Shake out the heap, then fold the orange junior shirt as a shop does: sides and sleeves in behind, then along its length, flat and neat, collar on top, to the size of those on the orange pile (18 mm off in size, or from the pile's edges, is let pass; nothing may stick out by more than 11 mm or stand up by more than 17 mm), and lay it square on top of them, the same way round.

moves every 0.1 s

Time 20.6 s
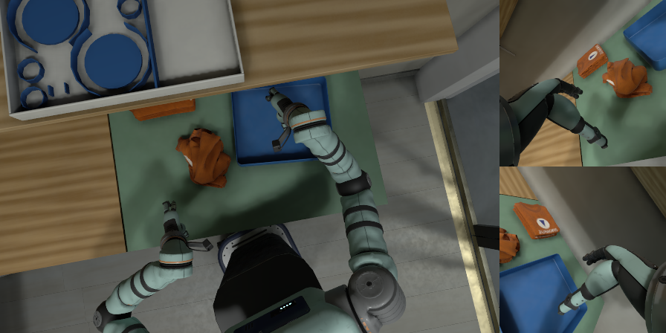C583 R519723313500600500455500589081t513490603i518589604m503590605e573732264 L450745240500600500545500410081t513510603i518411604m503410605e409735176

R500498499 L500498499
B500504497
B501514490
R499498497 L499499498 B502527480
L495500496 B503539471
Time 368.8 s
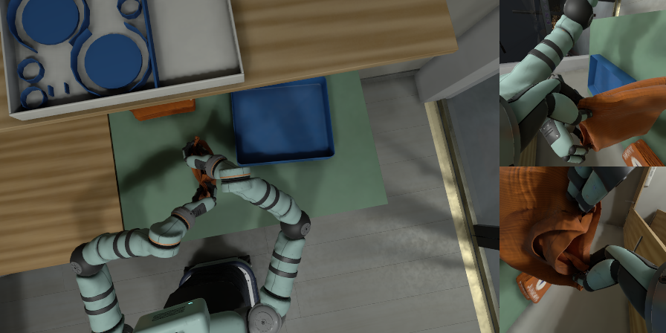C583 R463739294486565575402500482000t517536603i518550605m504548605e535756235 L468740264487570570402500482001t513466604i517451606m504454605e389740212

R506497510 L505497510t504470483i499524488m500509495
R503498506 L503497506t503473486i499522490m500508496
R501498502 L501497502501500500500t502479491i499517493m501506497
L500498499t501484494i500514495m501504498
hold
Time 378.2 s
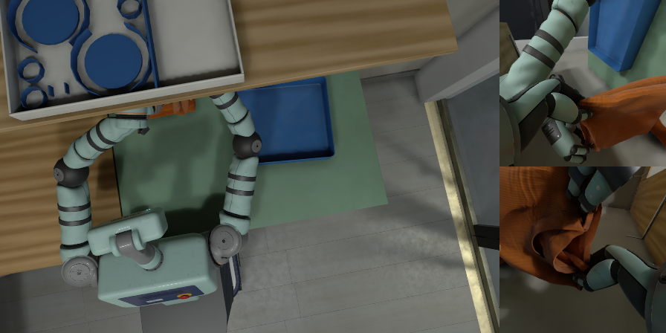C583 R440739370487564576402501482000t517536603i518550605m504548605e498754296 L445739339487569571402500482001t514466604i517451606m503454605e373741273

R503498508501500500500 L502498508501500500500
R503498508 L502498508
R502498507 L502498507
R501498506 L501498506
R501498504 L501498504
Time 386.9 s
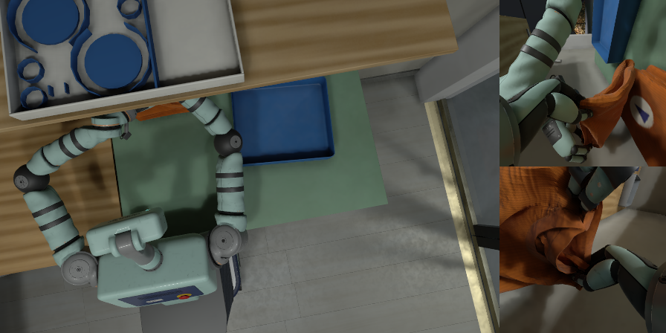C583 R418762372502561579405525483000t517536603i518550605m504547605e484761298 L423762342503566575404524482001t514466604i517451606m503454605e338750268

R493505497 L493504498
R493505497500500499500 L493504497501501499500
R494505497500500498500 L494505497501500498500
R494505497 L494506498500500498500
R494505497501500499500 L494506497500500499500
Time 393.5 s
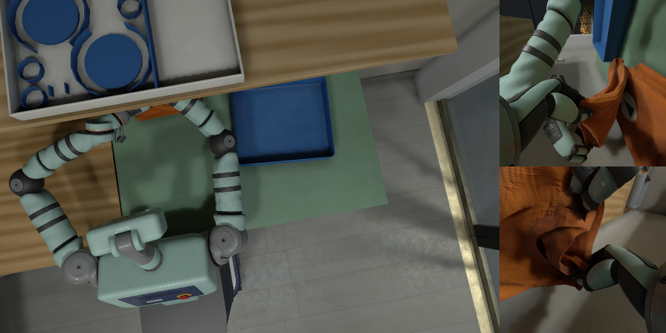C583 R412768372505560580406530483000t517536603i518550605m504547605e479763298 L417768341507565576406530483001t513466604i517451606m503454605e331756266

R498494500 L498494501
R497494500 L498494501
R497494500 L497494501500500499500
R496494500500501499500 L496494501
R496495500 L496495501
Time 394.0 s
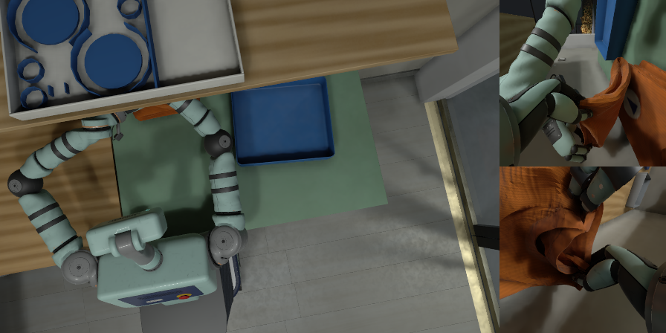C583 R410766373505560580406530483000t517536603i518550605m504547605e475760297 L416766342507565575406530483001t513466604i517451606m503454605e331755265

R496496499 L496496500500500499500
R496497498501500499500 L496498499
R496498498 L495498498
R495498498 L495498498501500499500
R495498497 L495499497
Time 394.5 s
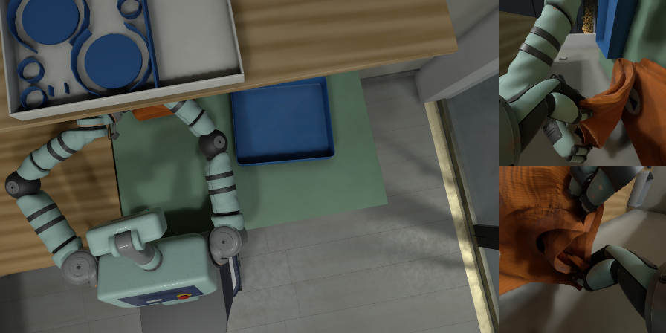C583 R407765373507560580407532484000t517536603i518550605m504547605e472759297 L413765343509565576407532483001t513466604i517451606m503454605e329755264

R496499496500500499500 L495499497
R497499497 L496498497
R498498497
R499498497 L500499498
hold
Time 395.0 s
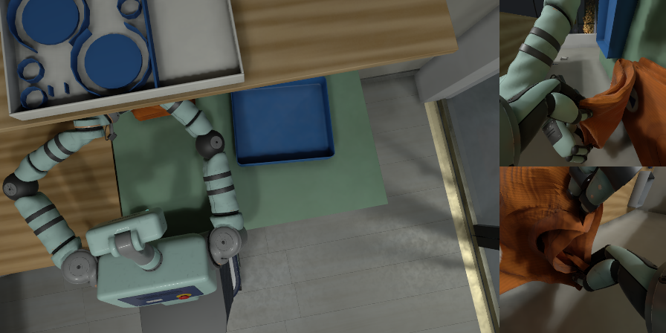C583 R405765373507560580407533484000t517536603i518550605m504547605e470758296 L411765342509565576407532483001t513466604i517451606m503454605e327756263

L500498499500500499500
hold
L501499498500500500500
L501499498
hold
L501498499
hold
R502499498
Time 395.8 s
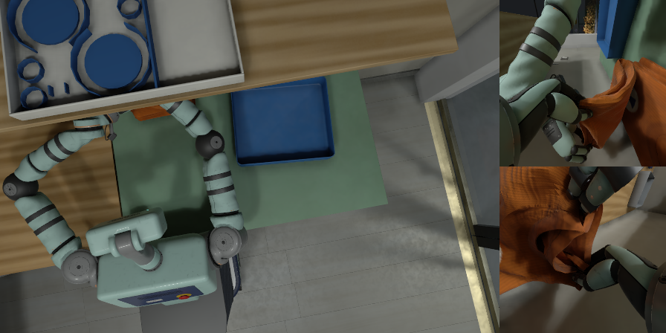C583 R405765373507560580407533484000t517536603i518550605m504547605e470758296 L411765342509565576407533483001t513466604i517451606m503454605e327756263

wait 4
R501498498
L500499498
R500500497 L499500498
R498502497500500499500 L498502498
R497503497 L498503498499500500500
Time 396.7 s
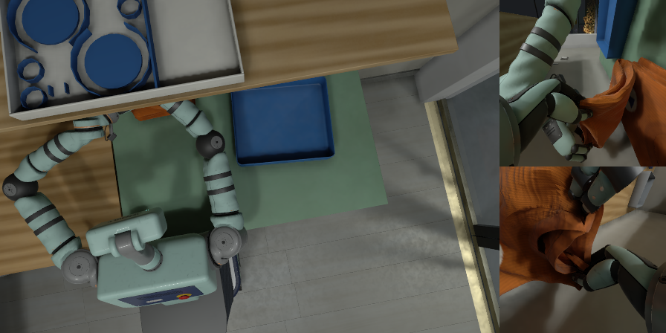C583 R405766372508560580407534484000t517536603i518550605m504547605e470759296 L410766342509565576407533483001t513466604i517451606m503454605e326756263

R496504497500500499500 L497504498
R496505497500500498500 L496506497499501499500
R497506497500500498500 L495507497
R496506496 L496506497
R496507496500500499500 L497506497499500500500e497502498
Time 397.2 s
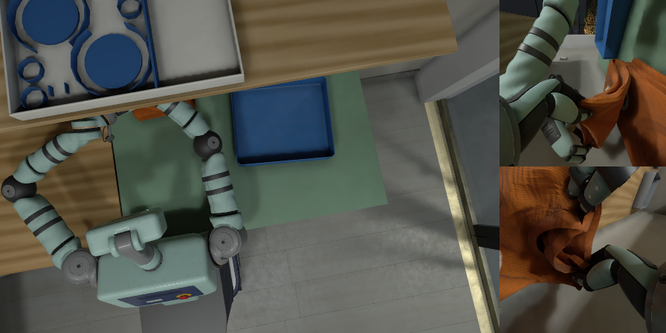C583 R402770372509560580408536484000t518536603i518550605m504547605e468760296 L407770341511566575407534484001t513466604i517451606m503454605e324759261

R497507496500500498500 L496506497
R497506497500500498500 L496506497499500499500
R497506497500500498500 L497507497500500498500
R497507496500500498500 L497507497
R497507496501500498500 L497507497500501498500
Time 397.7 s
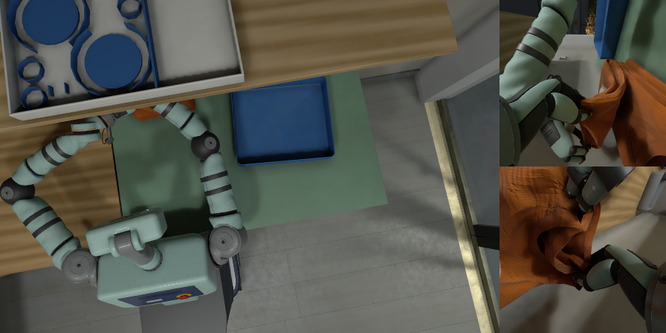C583 R400775371511559580410539483000t518536603i518550605m504547605e466762296 L405775340512566574408535483001t513466604i517451606m503454605e321761260

R497507496501500498500 L497507497
R497507496500500498500 L497507497501500498500
R498507497500500498500 L497507497
R498507497501500498500 L498507497500500498500
R498507497501500498500 L498507497500500498500
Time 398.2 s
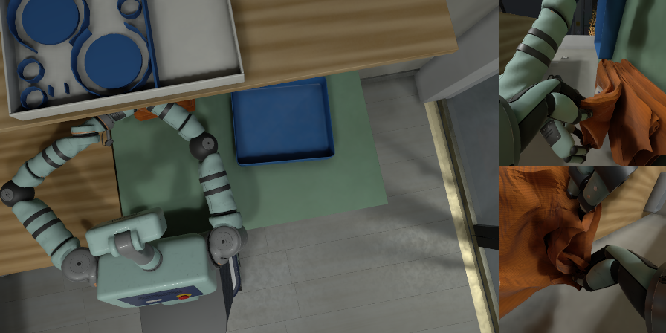C583 R397779370513558581411543484000t518536603i518550605m504547605e464764295 L403779339515565574409539484001t513466604i517451606m503454605e319765258

R498507497500500498500 L498508497501500498500
R498507497500500498500 L498508497501500498500
R498507497501500498500 L498508497500500498500
R499507497501500498500 L499507498500500498500
R500506497500500498500 L499506498
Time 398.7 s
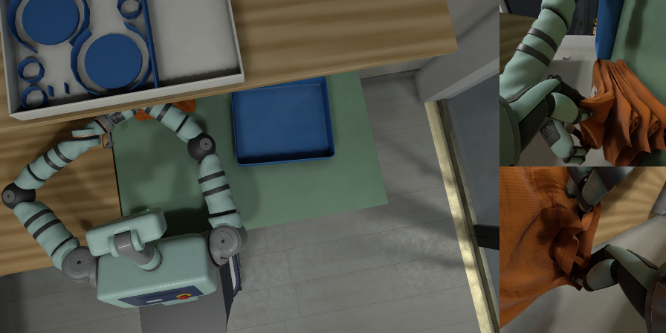C583 R396784369516556581413547484000t518536603i518550605m504547605e463766295 L401785339517564575411543484001t513466604i517451606m503454605e317770256

R500504498 L499504498501500499500
R500503498500500499500 L500503498
hold
R501499498 L501500499
hold
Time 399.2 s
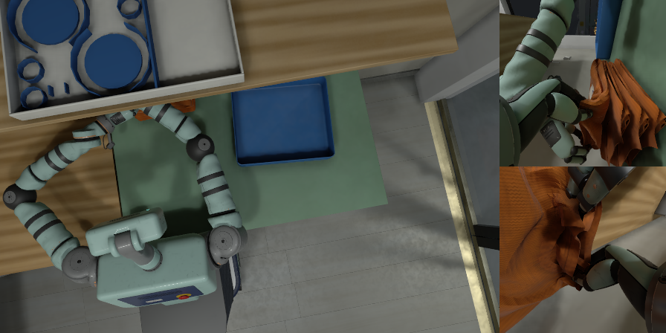C583 R395786369517556581414548484000t518536603i518550605m504546605e462766295 L401786339518563575411544484001t513466604i517451606m503454605e316772256

hold
hold
hold
hold
L503498499
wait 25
R501499498 L501500498
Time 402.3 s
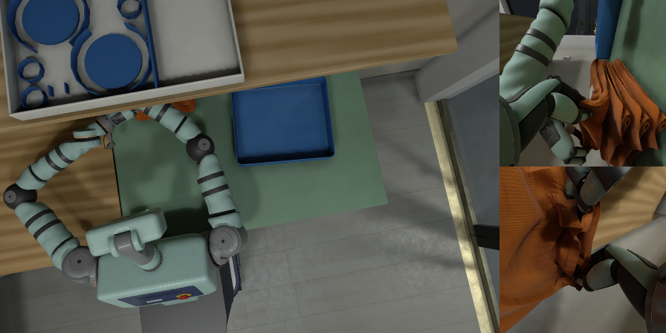C583 R395786369517556581414548484000t518536603i518550605m504546605e461766295 L401786339518563575411544484001t513466604i517451606m503454605e317772256

R501501498 L500501498500500499500
R500503498501501499500 L500503498
R500503497 L499504498
R500503497 L499504498500500499500
R500504498 L499504498
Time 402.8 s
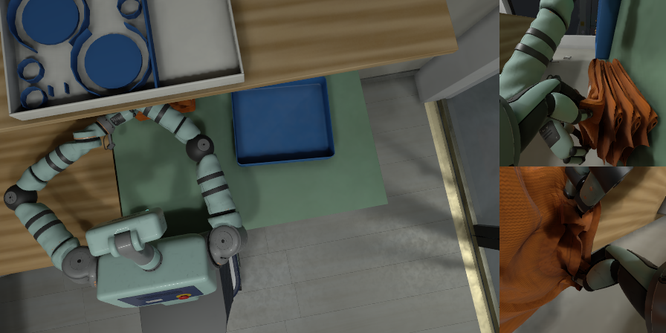C583 R394788369518556581414549485000t518536603i518550605m504546605e461768295 L400789338519563575412545484001t513466604i517451606m503454605e316774255

R500503498500500499500 L500503498
R500502498 L500501498
R501501498
hold
hold
hold
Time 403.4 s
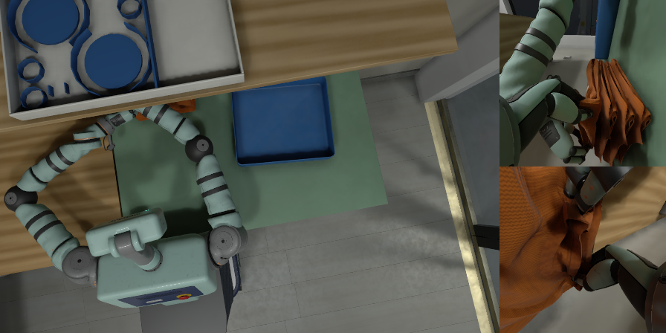C583 R394790369518555581415550485000t518536603i518550605m504546605e460768294 L399790338519563575412545484001t513466604i517451606m503454605e315775254

R500500498t500526485i499479490m500491495 L500499498t501486494i500513495m501504498
R499500498500500501500t497511494i499490495m499499498 L499499498t500497498i500504498m500498499
R499500499t495492500i500503499m499508500 L499500498500499501500t499509500i500495499m500491500
R499501499500500501500t495486502i501508501m499511501 L499500499t499513500i499492499m500489500
R499500498500500502500t495484502i501509501m500510501 L499499499500500501500t499514500i500491499m500490500
